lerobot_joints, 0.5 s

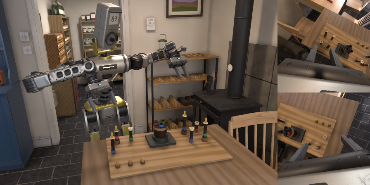R joints 87 48 -74 123 -108 85 54, 451 -132 270, 47 16 -87, 33 -94 0, 110. L joints 71 102 -47 133 -96 73 38, 381 383 339, 64 5 -76, 5 -100 -2, 40. Torso joints 437. Base. Camera 1415 -381 658, -87 39 -31, 42 91 -4
{"right_j1.pos": 87.0, "right_j2.pos": 48.3, "right_j3.pos": -73.8, "right_j4.pos": 122.9, "right_j5.pos": -108.1, "right_j6.pos": 85.4, "right_j7.pos": 53.9, "right_grip.pos": 100, "left_j1.pos": 70.6, "left_j2.pos": 101.9, "left_j3.pos": -46.8, "left_j4.pos": 132.9, "left_j5.pos": -95.7, "left_j6.pos": 73.3, "left_j7.pos": 38.1, "left_grip.pos": 37, "t1.pos": 437.5, "forward.pos": 0.0, "left.pos": 0.0, "turn_left.pos": 0.0}

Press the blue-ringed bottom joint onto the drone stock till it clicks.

{"right_j1.pos": 87.0, "right_j2.pos": 48.3, "right_j3.pos": -73.8, "right_j4.pos": 122.9, "right_j5.pos": -108.0, "right_j6.pos": 85.4, "right_j7.pos": 53.9, "right_grip.pos": 100, "left_j1.pos": 59.6, "left_j2.pos": 85.7, "left_j3.pos": -54.0, "left_j4.pos": 130.5, "left_j5.pos": -114.4, "left_j6.pos": 74.0, "left_j7.pos": 52.0, "left_grip.pos": 37, "t1.pos": 437.5, "forward.pos": 0.0, "left.pos": 0.0, "turn_left.pos": 0.0}
